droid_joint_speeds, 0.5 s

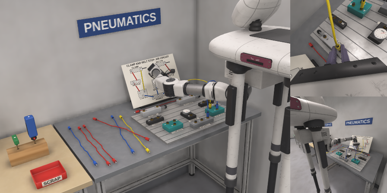R joints -30 84 85 54 55 100 -79, 815 -82 104, -43 -55 -72, -79 61 0, 14. Torso joints 677. Base. Camera -708 1072 892, 79 -47 -39, -53 -85 -6

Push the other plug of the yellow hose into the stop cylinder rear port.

[0.00, -0.02, 0.01, -0.01, 0.00, -0.01, 0.02, 1.00, 0.000, 0.000, 0.000, 0.000]
